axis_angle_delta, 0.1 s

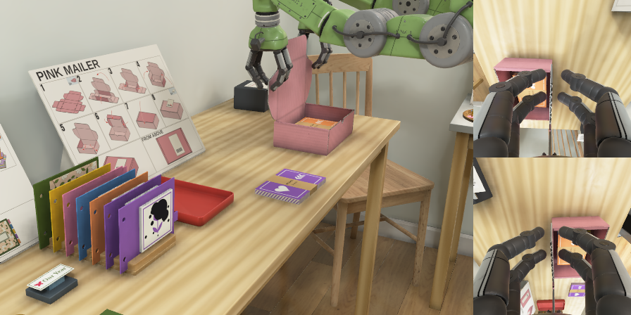R 602 -290 963, -2 15 -99, -100 -1 2, 18, tips 19 -17 147, 18 17 147, -18 17 147, -18 -17 147. L 601 12 962, -2 -16 -99, 100 1 -2, 20, tips 18 19 147, 18 -16 147, -18 -16 147, -18 16 147. Base. Camera 25 1335 1278, 42 -84 -34, -89 -46 2

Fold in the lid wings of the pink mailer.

right position: -0.1 1.4 0.1; rotation: 0.93 -0.37 0.01 0.6; gripper: 1.0; thumb: 0.0 0.5 0.0; index: 0.0 -0.5 0.0; middle: 0.0 -0.5 0.0; ring: 0.0 0.5 0.0
left position: 0.0 -1.3 0.1; rotation: -0.72 -0.68 0.13 0.2; gripper: 1.1; thumb: 0.0 -0.5 0.0; index: 0.0 0.5 0.0; middle: 0.0 0.5 0.0; ring: 0.0 -0.5 0.0
base: 0.0 0.0 0.0
